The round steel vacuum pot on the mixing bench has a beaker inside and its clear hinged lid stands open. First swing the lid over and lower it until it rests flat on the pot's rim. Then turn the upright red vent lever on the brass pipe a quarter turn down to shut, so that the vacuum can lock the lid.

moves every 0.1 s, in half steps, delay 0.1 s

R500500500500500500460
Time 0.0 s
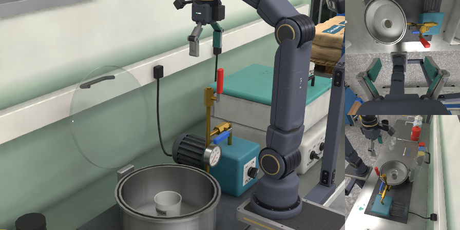C523 R521591571500600500562500578096e567566521

R486500501500508503460
R464498504499518506460
R445498506499526508500
R436498507499532513460
R430498509498536514460
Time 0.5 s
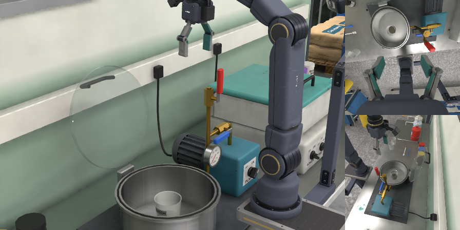C523 R512591571496600500573503568078e564566524

R430498509498536514460
R431500511499536513460
R431500513499536513460
R431500513498534514460
R431500513498534514463
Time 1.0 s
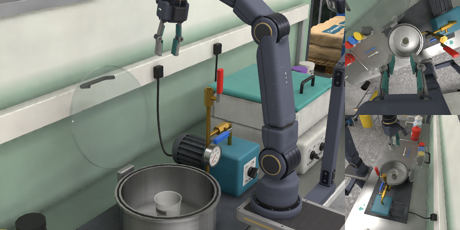C523 R493590575484599502591514539033e555567531

R432500515501536514500
R431502518501536514500
R433504520499536513500
R434504521499536513500
R434506521498534514500
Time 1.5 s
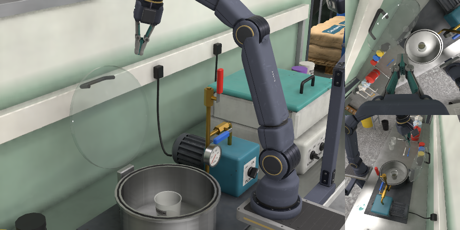C523 R474591579474596508597525506000e545570537

R433508524498534514500
R434508526499536513500
R437510529501536514500
R440514529501536514500
R441516531499534513500
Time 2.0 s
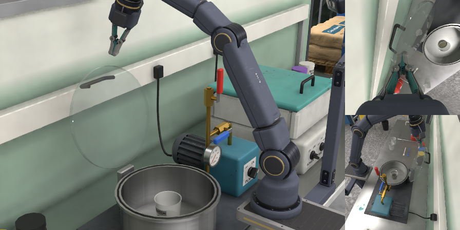C523 R458593585468593516591535477000e533575542

R442520532499534513500
R445526533499536513500
R455532530498530511500
R467538526499522508500
R479540518498514504500
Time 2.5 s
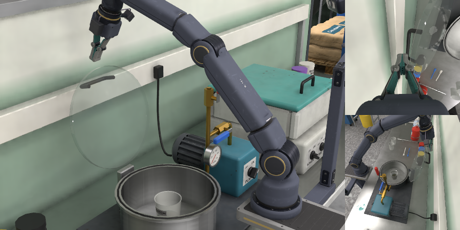C523 R443600594465590526574544449000e521584547

R485544511497506500500
R492532506498500497500
R498514501
hold
hold
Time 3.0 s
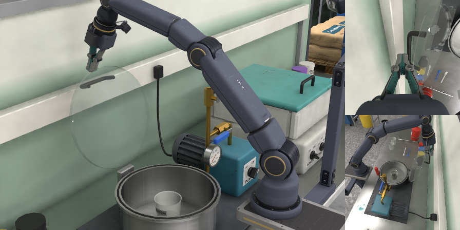C523 R439609597466590526571543444000e519585547

R502500499
R510502493498500497500
R521504485494500492500
R531498478493500490500
R538494470491500487500
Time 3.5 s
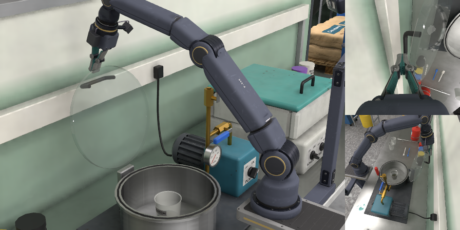C523 R442609594469592524572539443000e520584546

R542496467489500485500
R544498465488500487500
R542500467488500487500
R538500470491500487500
R531500475492500489500
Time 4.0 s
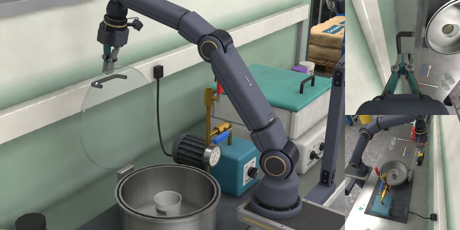C523 R453607586480597515576525440000e525580543

R526500481493500490500
R521500485495500494500
R515500489496500495530
R497498502
R481498514
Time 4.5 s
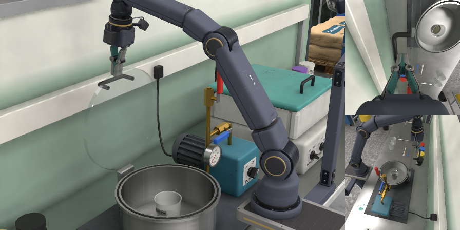C523 R459607582487599510578516439000e528578542

R477498517
R483498515
R491498509
hold
hold
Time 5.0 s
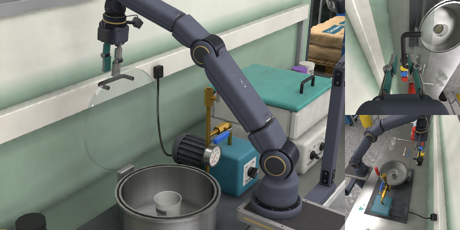C523 R455607585487599510578516439029e520584546

hold
R498514501498500497500
R497528502495500494500
R498534501494500492500
R500534500494500492477
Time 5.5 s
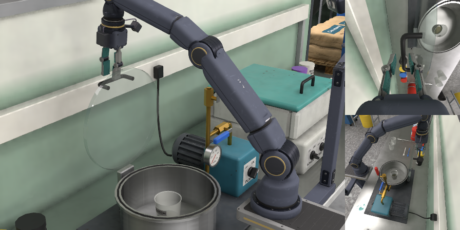C523 R454611585490599508578512439030e519585547

R500532500494500495500
R500526497495500496500
R500514497498500497500
hold
hold
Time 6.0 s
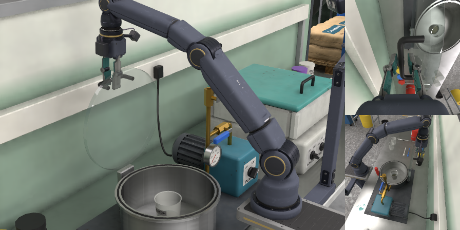C523 R454617585495600504578506438025e518586548

hold
hold
R500500500500500500500
hold
hold
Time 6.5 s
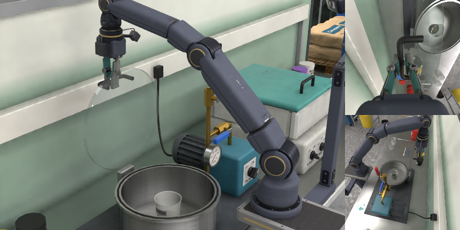C523 R454617585495600504578506437012e518586548

R523498483
R546496464498496497500
R566498447496496495500
R577504439497496492500
R582512435496496491500
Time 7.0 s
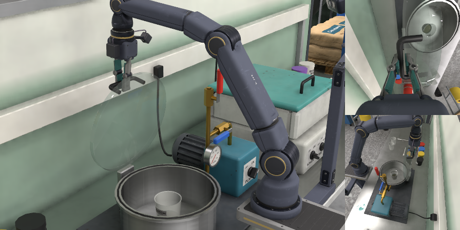C523 R465617576496600502577504437012e529577541

R583520434496496491500
R582530435496496491500
R578538438494496492500
R575546440494496492500
R572552443496496491500
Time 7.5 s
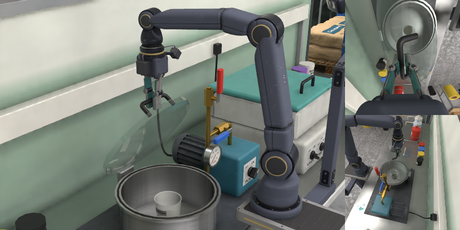C523 R487625559501600497577497437012e552567529

R566560447497496492500
R561566451497496492500
R557574456497498492500
R552580459495498494500
R544584465495496494504
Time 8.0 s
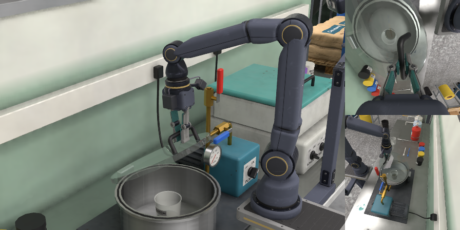C523 R505644545507600494577491437011e567566522

R538586470495496494500
R530582476497498492500
R521572482498498494500
R513556488496500495500
R510542493498500497506
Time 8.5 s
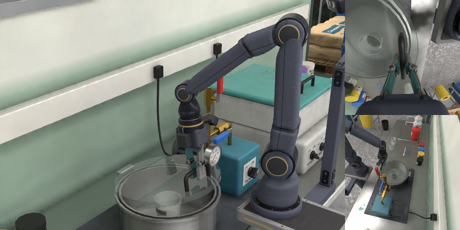C523 R515667537512599490578484439011e565566523

R506532495
R503526498499502498521
R502512499
hold
R500500500500500500500
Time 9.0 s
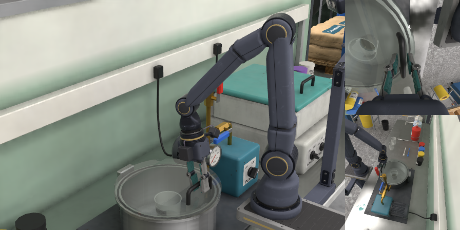C523 R516674536514598489577482439022e559566525

hold
hold
hold
hold
R495464504502500499500
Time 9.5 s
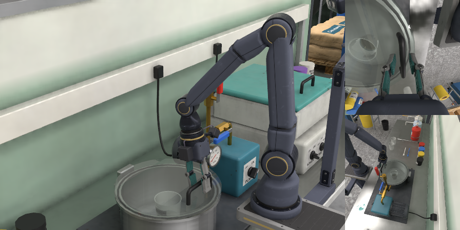C523 R516674536514598489577482439032e559566525

R493428508508500497500
R496408515519498491500
R501404522528496484500
R504402532533496481500
R505404544533498481500
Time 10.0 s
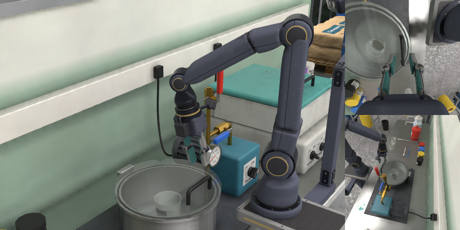C523 R515656539520598501577485438032e568566521

R506410555533498481500
R508416561536496481500
R513420569536496481500
R515424575535498480500
R522432581535498480500
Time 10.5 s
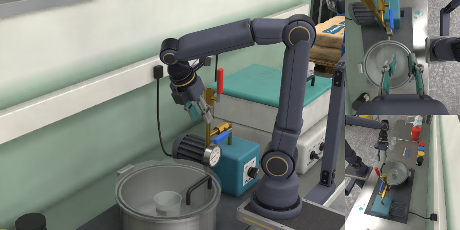C523 R518629557536586535577493437032e569566520

R527440584536496481500
R535452586536496481500
R543464583533498481500
R545480569530498480500
R540492555526498481476
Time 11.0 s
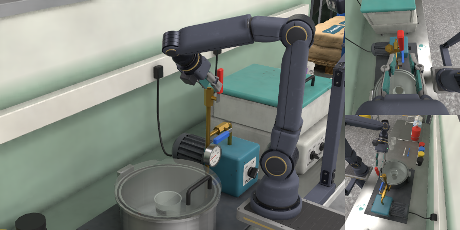C523 R527616579548565559578500437032e568566520

R532498541521498485500
R524498530516500488500
R513500518
hold
hold
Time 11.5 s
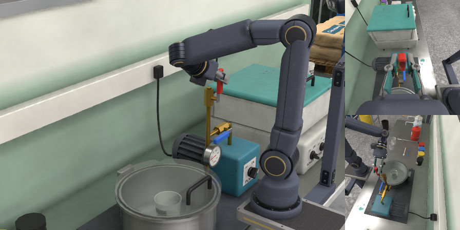C523 R533615587554550568578500438016e569566520

hold
hold
R500500500500500500494
hold
hold
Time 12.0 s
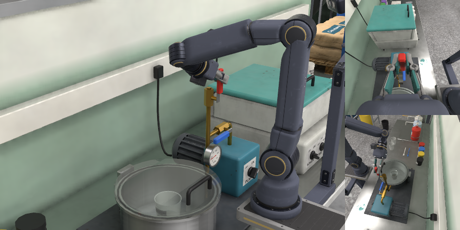C523 R533615587554550568578500438014e569566520

R506500508489500508500
R513502515476500518500
R517504520472500523500
R517506520472500523500
R517508520472500523500
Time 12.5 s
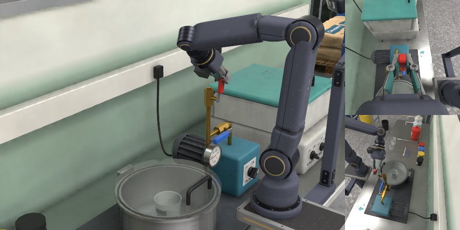C523 R535616590545569557578500438014e572567519

R517510520472500523500
R517512520472500523500
R516514518472500523500
R516516518474500522500
R513518518473500520500
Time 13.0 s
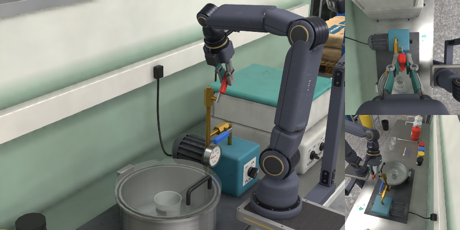C523 R539619594526590534579500438014e574567519

R512518516471502521500
R512520516472502523500
R511522515474500522500
R509522513474500522500
R509524513472500523500
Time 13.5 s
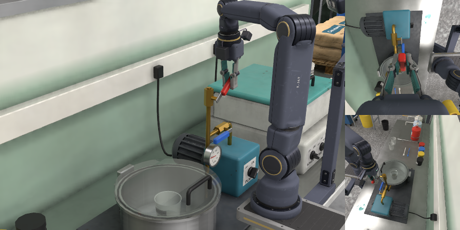C523 R541623598505600506578500438014e568566524

R508524511471500521500
R507524510473500520500
R506526508474500522500
R505528506474500522500
R504526505473500520500
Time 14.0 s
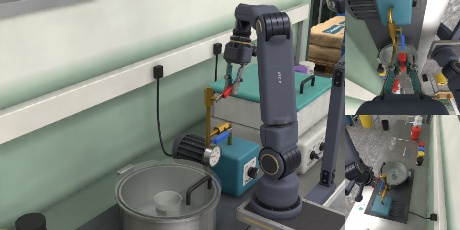C523 R543629599484597480579500438014e558568536

R504524505476500518500
R502522503479500515500
R502516503489500508500
hold
hold
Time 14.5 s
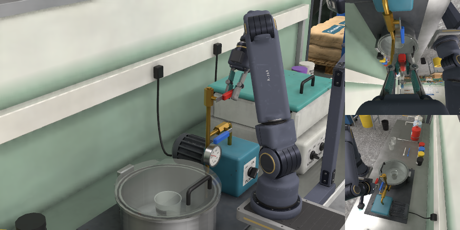C523 R543633600468586460579500438014e553572549

R502510503503500498518
hold
hold
hold
hold
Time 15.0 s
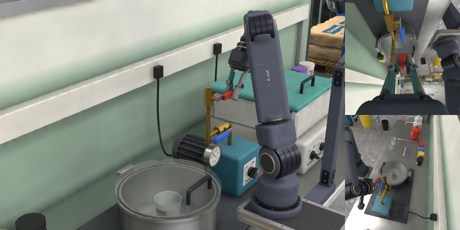C523 R543633600468586460579501438015e553572549

hold
hold
hold
R500494500
R501466502507500492500
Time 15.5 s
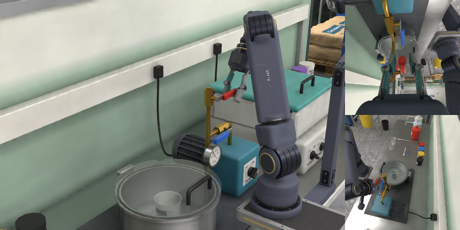C523 R543634600469587461579501438032e553571549

R502436503515500487500
R502418503521500485500
R502414503521500485500
R500424500517500485500
R499442498512502489500
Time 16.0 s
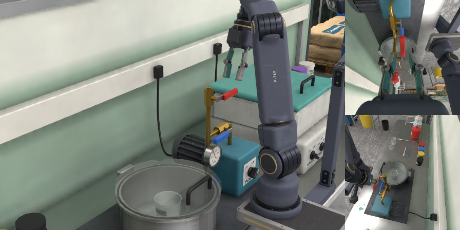C523 R544615601480595475579500438032e556569541

R499470498508500494500
hold
R499500498
hold
R500500500
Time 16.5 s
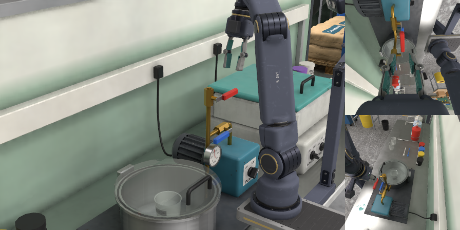C523 R544610600484597480579500438032e557568538

hold
hold
hold
hold
hold
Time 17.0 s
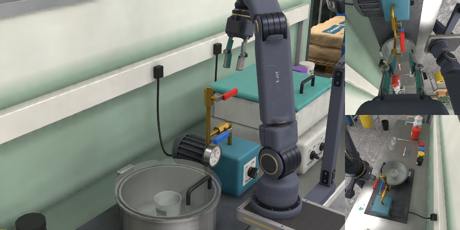C523 R544610601484597480579500438032e557568538

hold
hold
hold
hold
hold
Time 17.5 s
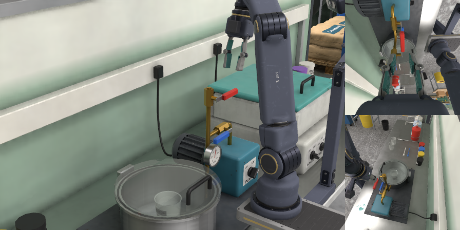C523 R544610601484597480579500438032e557568539

hold
hold
hold
hold
hold
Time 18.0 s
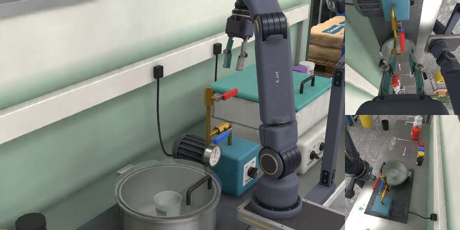C523 R544610601484597480579500438032e557568539

done
